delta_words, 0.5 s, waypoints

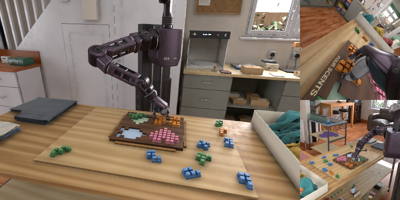R 69 407 814, 1 100 1, 98 -1 -19, 31, tips 12 9 105, 12 69 105, 5 37 53, -8 34 48, -18 34 43. Base. Camera 444, 1 36 93, 100 -3 0

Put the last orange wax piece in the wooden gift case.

R right 1 up 25 near 1 open 8t501494500i500506500m500500507r500500504l501498504 B500500500
